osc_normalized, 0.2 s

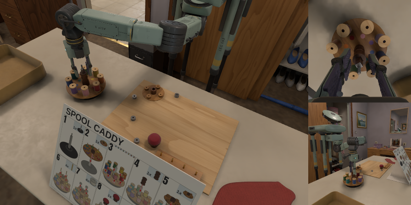R 697 -291 108, 0 0 -100, 85 -52 0, 40. Base. Camera 1168 325 709, -60 -32 -73, -52 85 5

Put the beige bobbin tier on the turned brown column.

[-0.009, 0.051, 0.209, 0.000, 0.000, 0.000, 0.29, 0.000, 0.000, 0.000]
